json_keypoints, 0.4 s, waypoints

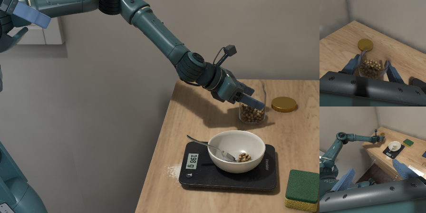R 306 -90 1338, 38 67 -64, 81 -57 -12, 110. L 704 312 944, 77 27 -57, 33 -95 0, 71. Camera 690 -794 1572, -19 84 -50, 98 18 -8
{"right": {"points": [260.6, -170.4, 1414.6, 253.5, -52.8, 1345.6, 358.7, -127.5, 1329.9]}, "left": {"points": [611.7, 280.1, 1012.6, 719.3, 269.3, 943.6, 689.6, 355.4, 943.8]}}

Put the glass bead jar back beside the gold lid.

{"right": {"points": [260.7, -170.3, 1414.6, 253.5, -52.7, 1345.7, 358.7, -127.4, 1330.0]}, "left": {"points": [611.6, 280.2, 1012.6, 723.5, 257.0, 943.6, 685.3, 367.7, 943.8]}}
